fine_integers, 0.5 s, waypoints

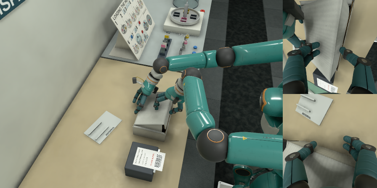R 679 -24 44, 36 41 -84, 28 -90 -32, 70, tips 0 -44 146, 12 43 147, -12 43 147. L 540 -1 101, 36 1 -93, -93 -4 -36, 51, tips 0 34 145, 12 -34 147, -12 -34 147. Base. Camera 458 647 925, 19 -64 -75, -96 -28 0
67929,-2423,4434,-26729,-2926,-5879,6966,0,-4375,14563,1151,4280,14654,-1152,4322,14716,54031,-140,10115,-20623,19777,-3733,5082,0,3382,14544,1152,-3382,14650,-1151,-3437,14659,0,0,0

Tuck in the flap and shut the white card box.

67825,-2334,4297,-26729,-2919,-5890,6993,0,-4477,14462,1152,4257,14646,-1151,4289,14646,52777,-214,7638,-21551,20813,-2127,6341,0,3992,14525,1152,-4150,14641,-1151,-3965,14645,0,1,0
